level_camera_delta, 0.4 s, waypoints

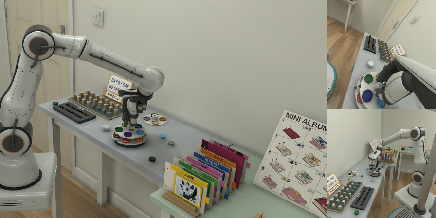R -84 713 1431, -2 100 3, -39 -4 92, 18, tips 21 45 177, 34 86 178, 9 84 178, -14 61 80, -31 59 72. Base. Camera 1595, 3 40 91, 100 -8 0

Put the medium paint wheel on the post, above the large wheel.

R500479502500500500506t500497500i500504500m500504500r500500500l501500500
